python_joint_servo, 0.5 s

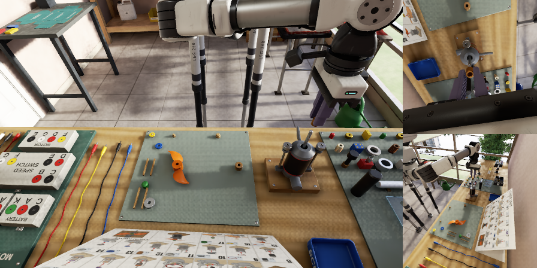R joints 28 109 -79 93 -70 99 -22, 717 187 251, 0 0 -100, -100 -1 0, 15. Torso joints 605. Base. Camera 1071 -28 582, -67 -9 -74, -7 100 -6
arm.servo_j([0.491, 1.903, -1.380, 1.622, -1.228, 1.734, -0.385])
arm.gripper.move(0.015)
torso.move(0.605)
base.move(0.000, 0.000, 0.000)

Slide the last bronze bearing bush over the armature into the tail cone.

arm.servo_j([0.501, 1.857, -1.425, 1.671, -1.273, 1.680, -0.368])
arm.gripper.move(0.010)
